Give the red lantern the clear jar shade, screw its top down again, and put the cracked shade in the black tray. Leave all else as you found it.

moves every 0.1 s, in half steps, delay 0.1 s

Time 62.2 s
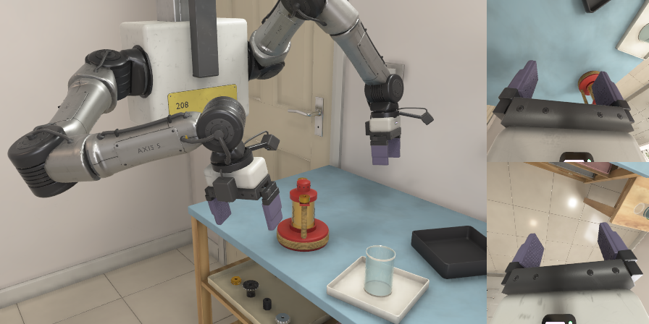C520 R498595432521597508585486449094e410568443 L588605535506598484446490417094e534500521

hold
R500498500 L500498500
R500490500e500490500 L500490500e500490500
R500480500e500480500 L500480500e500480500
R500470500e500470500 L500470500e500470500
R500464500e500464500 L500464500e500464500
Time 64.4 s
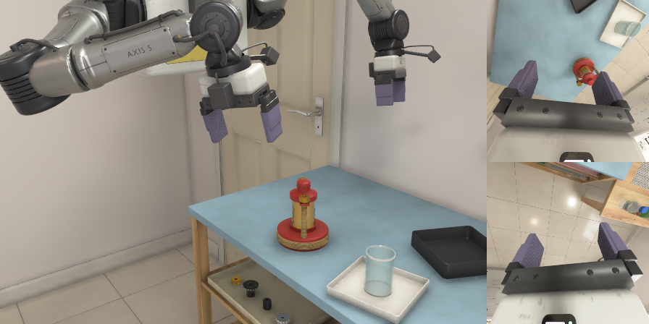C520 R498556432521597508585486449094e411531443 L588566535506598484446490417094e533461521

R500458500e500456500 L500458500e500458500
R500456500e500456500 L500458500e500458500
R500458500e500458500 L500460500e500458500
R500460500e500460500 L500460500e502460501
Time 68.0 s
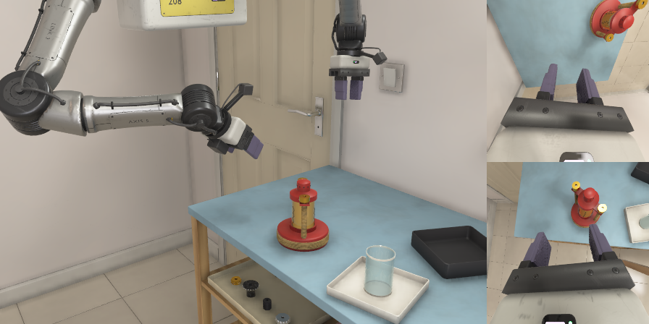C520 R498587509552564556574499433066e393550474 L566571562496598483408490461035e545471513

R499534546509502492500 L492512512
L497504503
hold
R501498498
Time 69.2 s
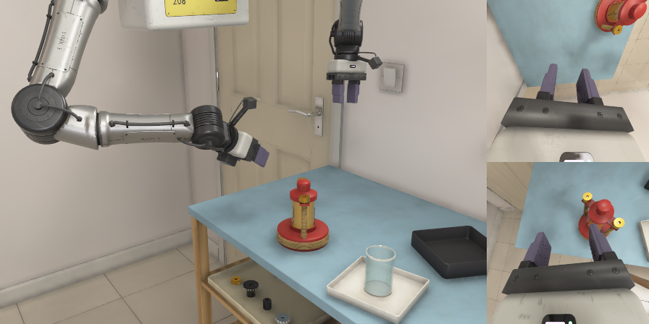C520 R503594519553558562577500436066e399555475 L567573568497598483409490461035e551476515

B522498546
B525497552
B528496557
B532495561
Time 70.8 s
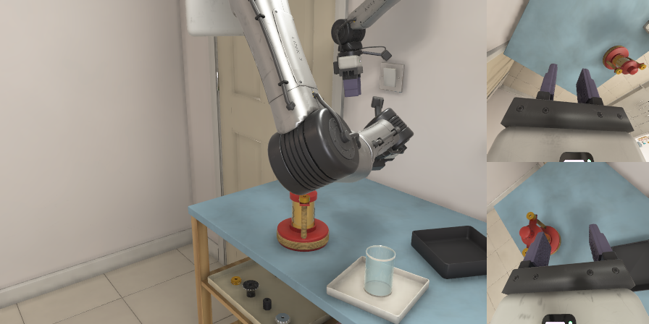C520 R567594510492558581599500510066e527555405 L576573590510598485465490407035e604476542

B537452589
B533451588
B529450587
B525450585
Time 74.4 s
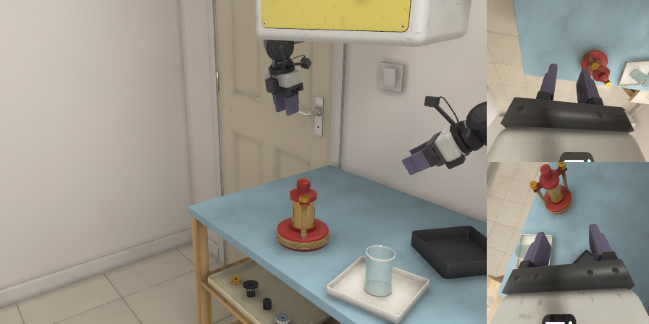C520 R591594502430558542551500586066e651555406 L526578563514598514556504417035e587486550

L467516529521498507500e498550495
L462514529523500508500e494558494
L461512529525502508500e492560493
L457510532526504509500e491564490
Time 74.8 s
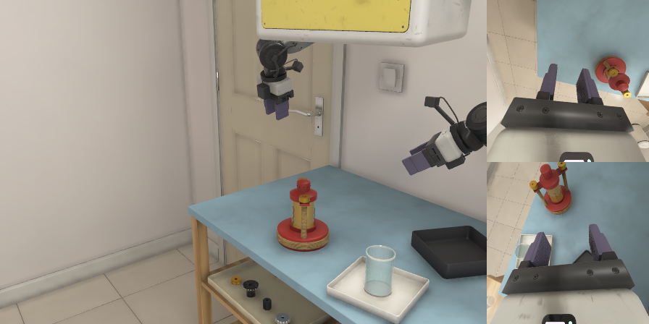C520 R591594501430558542551500586066e651555406 L518581569509595528556519419035e586496549

L457508534530504510500e490566486
L454506535532506511500e486570485
L454502535534510512500e482574483
L452498534533512514500e479576480
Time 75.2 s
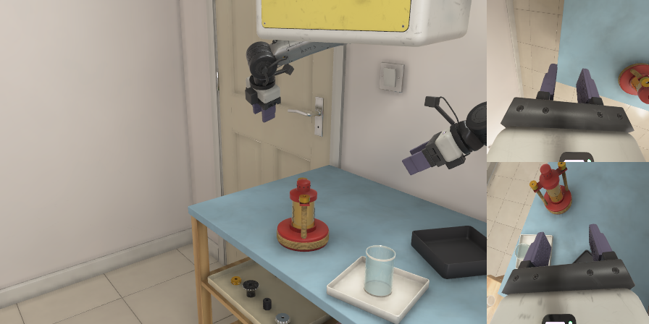C520 R591594501430558542551500586066e651555406 L509583576504588548551539423035e584509547

L455494533535514514500e477576475
L457490532537518517500e474578470
L459484528538520517500e471580467
L462480525540524518500e466582463
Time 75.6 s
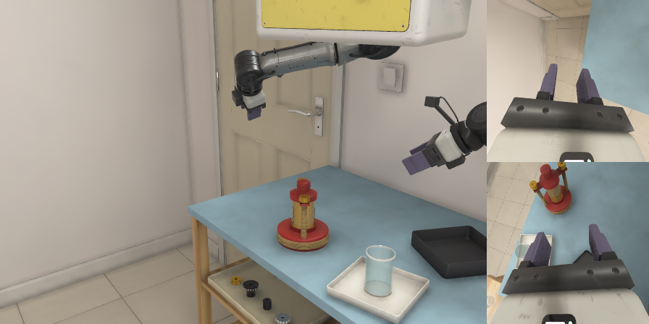C520 R591594501430558542551500586066e651555406 L500581583502574568537562431035e579525543

L468476521540528520500e461580459
L473470518541532523500e457578453
L480464516541536523500e452578450
L485458514541540527500e446576448
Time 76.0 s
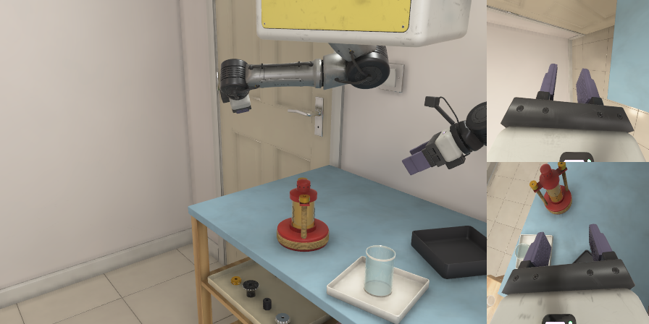C520 R591594501430558542551500586066e651555406 L494575587509552585514584447035e571541535

L493452514543546534500e440574448
L505442521544554545500e433570449
L522434529546562556500e429562454
L537430534546564562500e429554461
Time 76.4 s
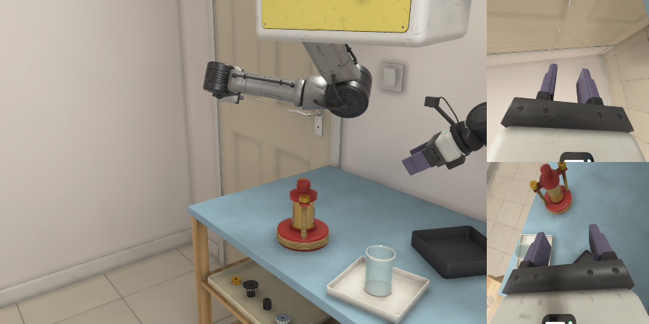C520 R591594501430558542551500586066e651555406 L494565591529531590475594476035e559556524

L552436535543562566500e431544468
L565444531543560566500e435536473
L576452524544560564500e438532477
L586462515542562561500e438528479
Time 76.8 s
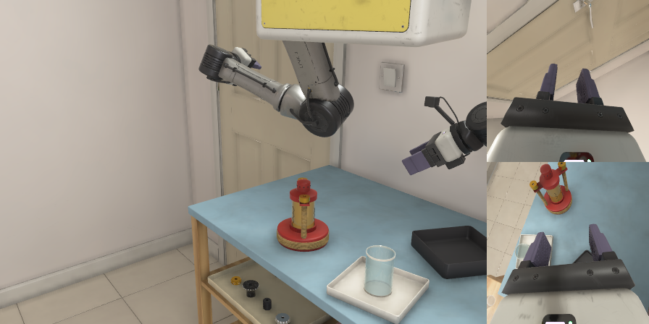C520 R591594501430558542551500586066e651555406 L505552598556524580435572524035e545566517

L594472503543564559500e436526476
L601486488544568557500e433522473
L600508473546572558500e428522469
L590534459545578560500e418520468
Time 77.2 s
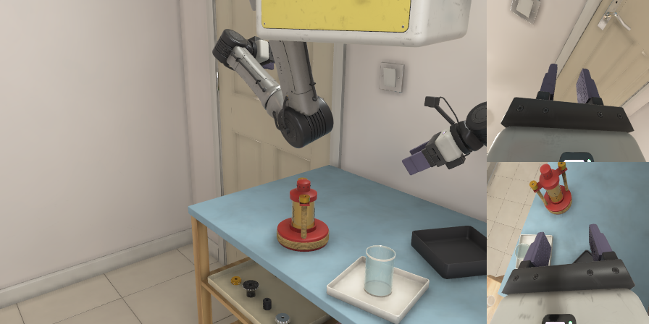C520 R591594502430558542551500586066e651555406 L525548597577531556436528572035e532571512

L569562452544580564500e403518469
L543582454544580570500e390512477
L524586468541576571500e382504498
L526564492535566563500e392494531
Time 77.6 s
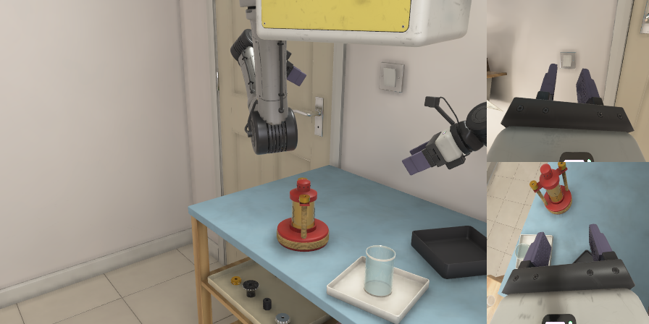C520 R591594501430558542551500586066e651555406 L538561587579556524484481597035e513575506

L546526514529550550500e414486559
L568492523526534536500e442480577
L582472520521522524500e461476584
L587466513519516519500e471474585
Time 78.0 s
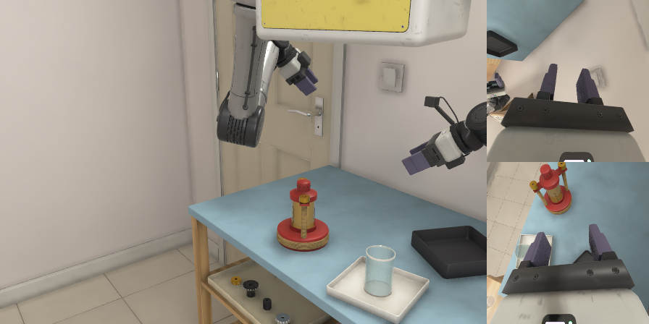C520 R591594502430558542551500586066e651555406 L549566589563577513525464590035e495573515

L585470504519512517500e474470582
L578478495518512515500e473466578
L568486487518510515500e473464573
L557496482518510515500e473460571
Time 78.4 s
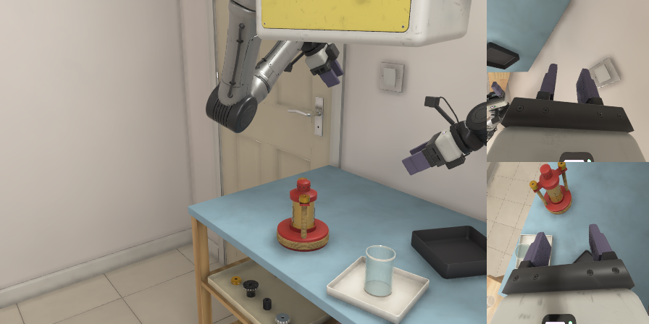C520 R591594501430558542551500586066e651555406 L565561589554582517539457582035e489567532

L548504478516512514500e473458565
L537512473516514514500e473456560
L526520467516514516500e475456555
L518526460514518515500e476458551
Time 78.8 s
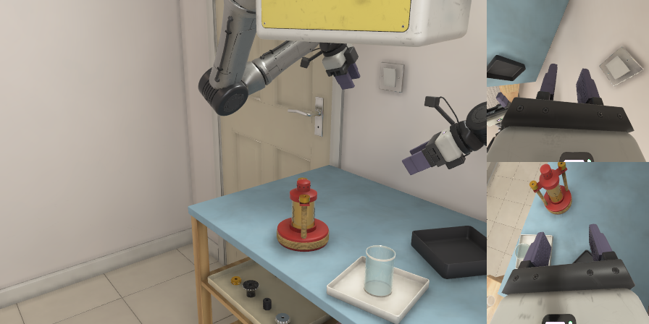C520 R591594502430558542551500586066e651555406 L575563583547586523551453572035e484558545

L509532455511524517500e476460545
L500538449509528518500e478460539
L492542442509530518500e478462533
L485544440506532519500e478464528
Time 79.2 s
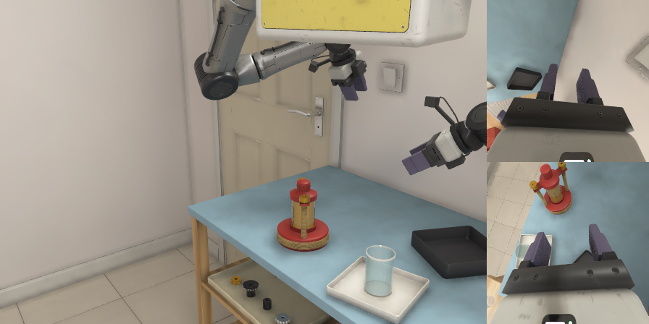C520 R591594502430558542551500586066e651555406 L576571573539589522568456558035e479550555

L475544438504532518500e481468525
L470544441502532518500e480468523
L463544443500532519500e482470521
L458542445500530519500e483470519
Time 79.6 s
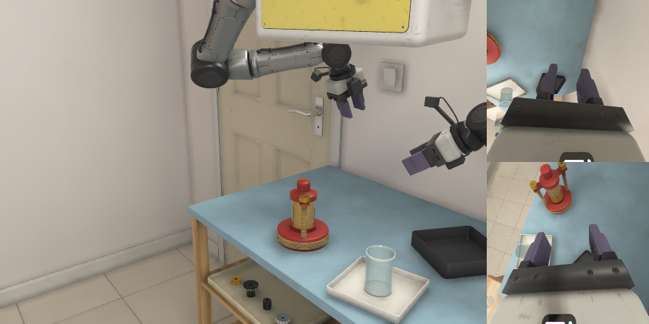C520 R591594501430558542551500586066e651555406 L570580561532593517585464539035e475543560

L452540448498528518500e481470517
L449536453498526518500e482472515
L449532457496524518500e483472513
L449530459497522516500e485474512
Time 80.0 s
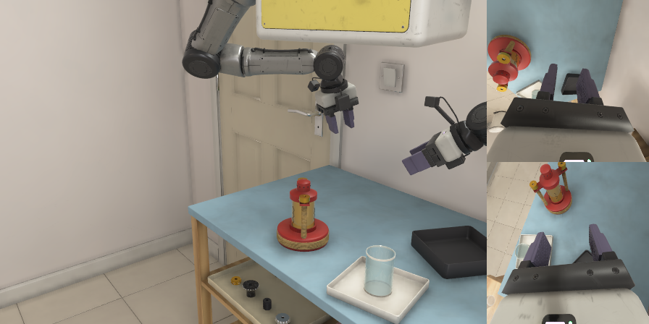C520 R591594502430558542551500586066e651555406 L560588550522597511595476521035e471537563

L447528463495520515500e484476509
L447526465495518515500e485478507
L450520468495516513500e487478508
L455516472496514511500e489480507
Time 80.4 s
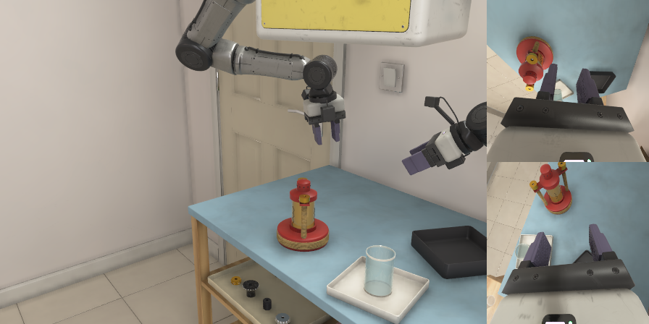C520 R591594501430558542551500586066e651555406 L549594543512599506599487508035e468532565

L456516474496512511500e489484507
L459514477497510509500e490484505
L462510481497510509500e490486503
L468508483496508507500e490486503
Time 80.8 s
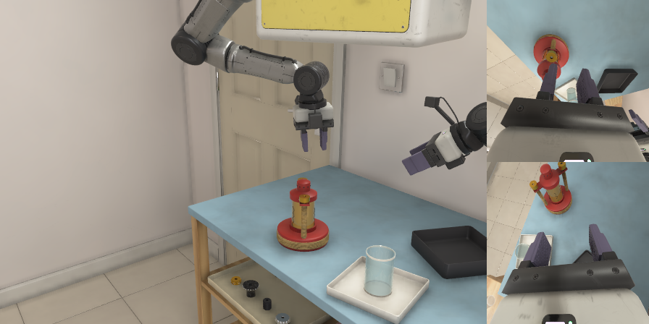C520 R591594501430558542551500586066e651555406 L540597538506600503600494500035e466529567

L471506486496506507500e490488503
L477506488498506506500e495492502
L482504490499504504500
L487502494499502504500
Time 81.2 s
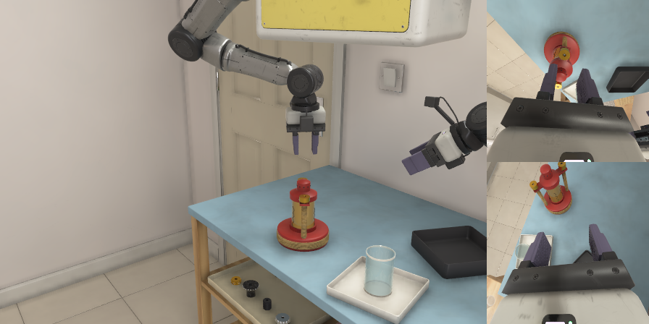C520 R591594502430558542551500586066e651555406 L535598535501600501600499495035e464526567

L492502497
L498500499
hold
hold
L500500500
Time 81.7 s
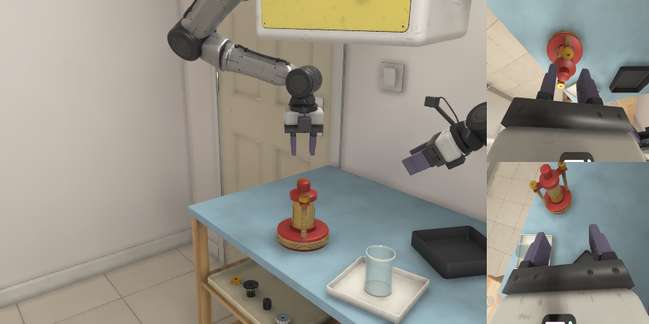C520 R591594501430558542551500586066e651555406 L534598534500600500600500495035e464526567

L500502500500502500500
L500514500500508500500
L500528500500514500500
L501536498500518500500
L501540498500524500500
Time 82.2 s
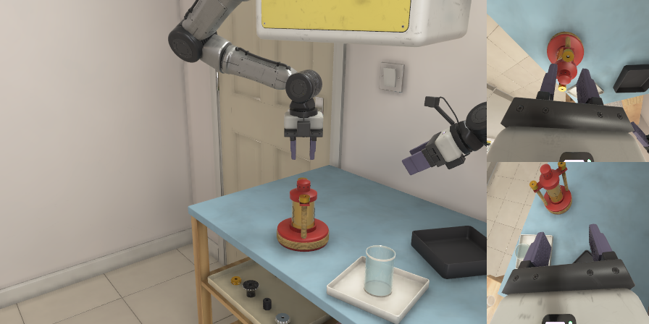C520 R591594502430558542551500586066e651555406 L534602534500600500599500488035e464527567

L501528498500554500500
L500514500500590500500
L502504501500612500500
L499504502500616500500
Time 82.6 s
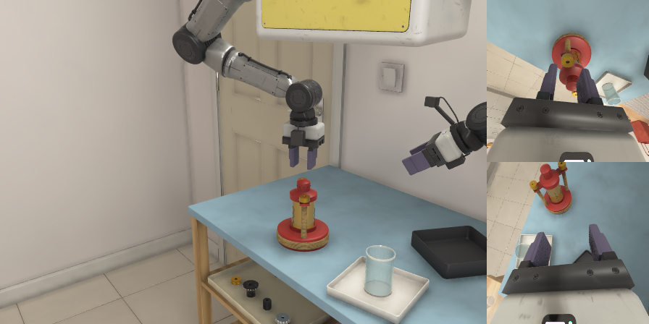C520 R591594501430558542551500586066e651555406 L534607534500600500583500445035e467528567

L500504500500618500500
L500502500500616500500
L500502500500606500500
L500504500498590499500
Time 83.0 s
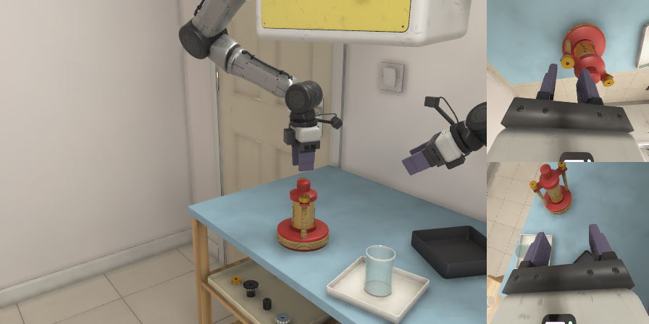C520 R591594502430558542551500586066e651555406 L534608534500600501516501401035e471526571

L500502500500556500500
L500500500500522500500
L500500500500504500500
hold
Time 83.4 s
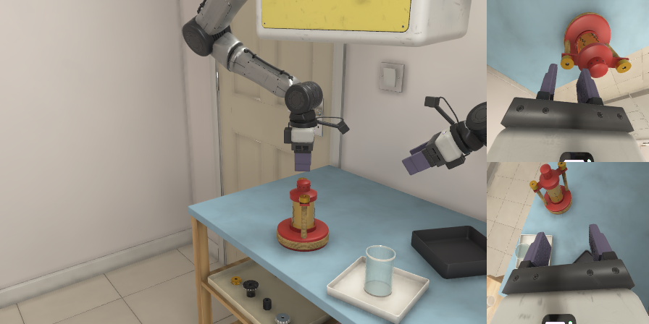C520 R591594501430558542551500586066e651555406 L534608534500600500482500402035e473524573

L500502500
L500520500
L500540500
L500546500
L500538500
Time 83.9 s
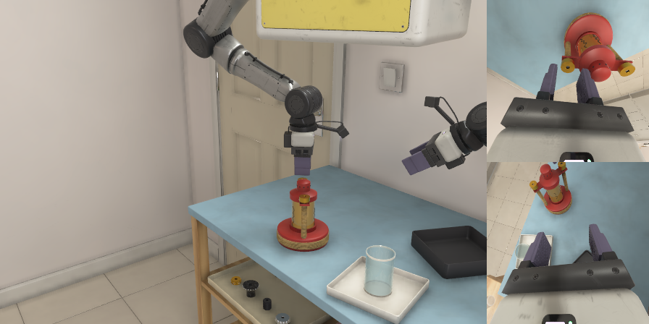C520 R591594502430558542551500586066e651555406 L534612534500600500482500402035e474526573

L499522502
hold
hold
hold
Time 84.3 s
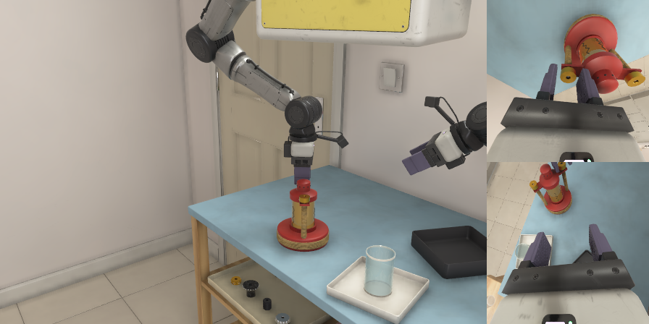C520 R591594502430558542551500586066e651555406 L534617534500600500482500402035e475528572

L501500498500500500492
hold
hold
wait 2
L500500500500500500492
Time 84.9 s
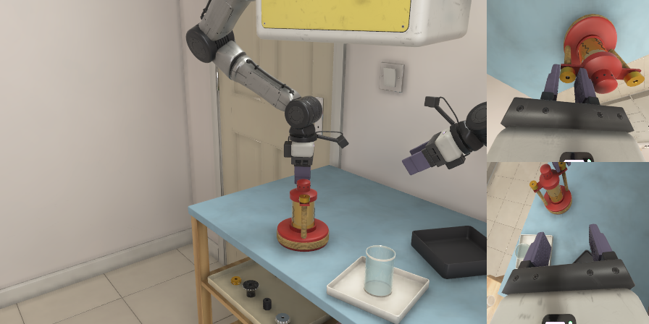C520 R591594502430558542551500586066e651555406 L534617534500600500482500402027e475528572

hold
L500500500
L500500500500480500500
L500500500500436500492
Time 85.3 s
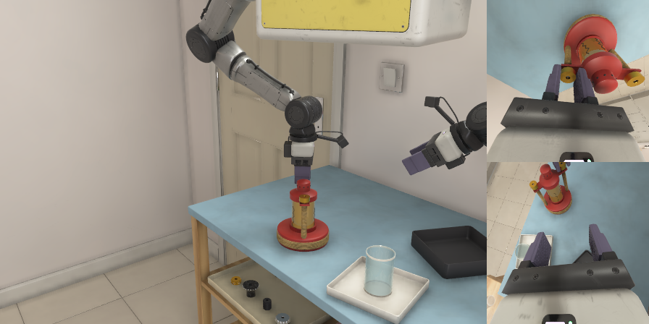C520 R591594502430558542551500586066e651555406 L534617534500600500483500402025e475528572

L500500500500400500500
L500500500500384500500
L500500500500382500500
L500500500500384500500
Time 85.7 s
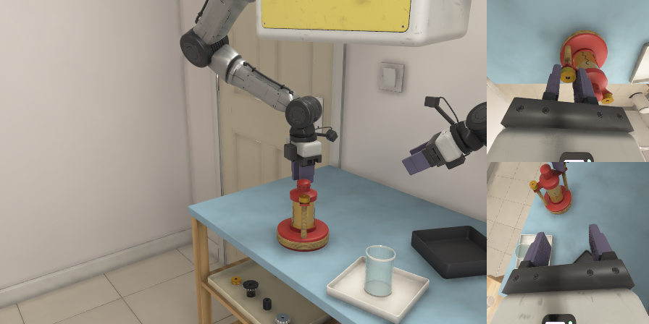C520 R591594501430558542551500586066e651555406 L534617534500600500550500413025e472531568

L500500500500384500500
L500500500500384500500
L500500500500384500500
L500500500500384500500
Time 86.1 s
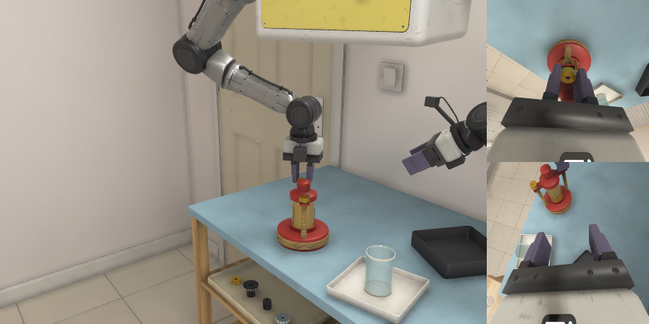C520 R591594501430558542551500586066e651555406 L534617534500600500598500479025e467534563

L500500500500382500500
L500500500500382500500
L500500500500384500500
L500500500500384500500
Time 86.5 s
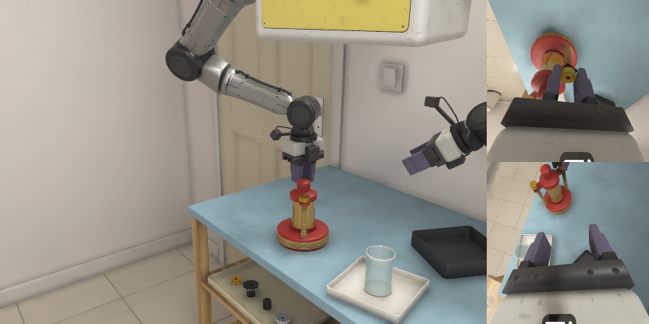C520 R591594501430558542551500586066e651555406 L534617534500600500581500558025e463538557

L500500500500384500500e483516469
L500500500500384500500
L500500500500384500500
L500500500500382500500
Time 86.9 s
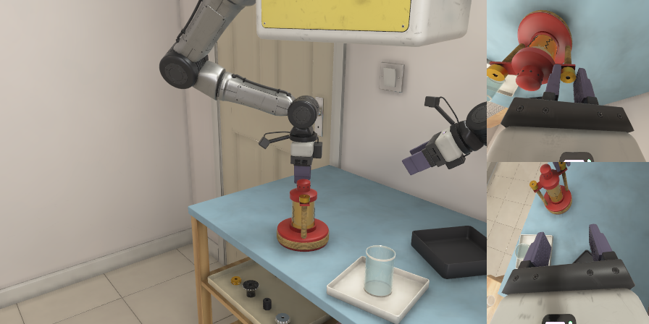C520 R591594501430558542551500586066e651555406 L534617534500600500512500599025e459541550

L500500500500384500500
L500500500500384500500
L500500500500384500500
L502500501500382500500
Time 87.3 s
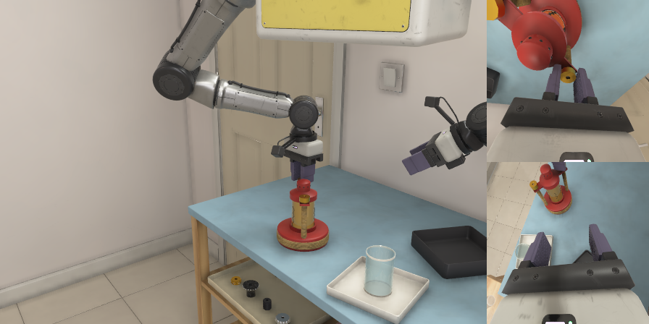C520 R591594501430558542551500586066e651555406 L534617534500600500434500575025e456546540

L502500501500384500500
L500500500502384501500
L500500500502384501500
L501500498500384500500e513536407
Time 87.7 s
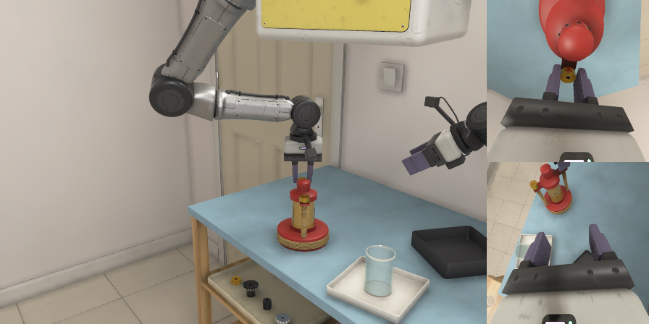C520 R591594501430558542551500586066e651555406 L534617534500600500400500502025e455553524

L503500499500384500500
L503500499500384500500
L503500499500384500500e541532393
L503500499500384500500
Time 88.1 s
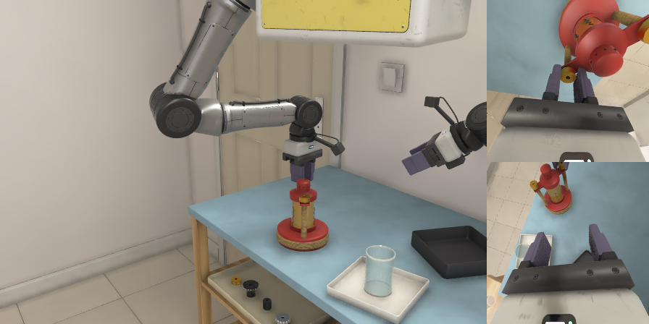C520 R591594501430558542551500586066e651555406 L534617534500600500431500427025e459561504

L503500499500384500500e562526394
L503500499501384498500
L503500499501398498500e570516412
L503500499500428500500
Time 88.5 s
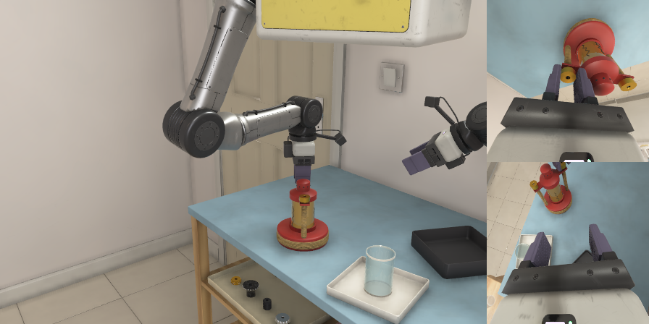C520 R591594502430558542551500586066e651555406 L533617534500600500507500400025e471566482

L503500499500460500500
L503500499500484500500
hold
hold
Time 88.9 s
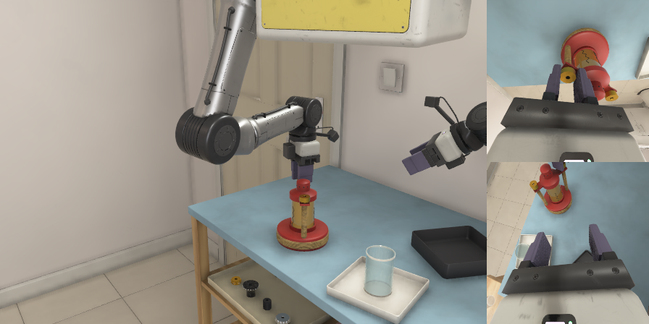C520 R591594502430558542551500586066e651555406 L533617534500600500533500406025e479567474

L503500499500502500510
hold
hold
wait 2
L500500500
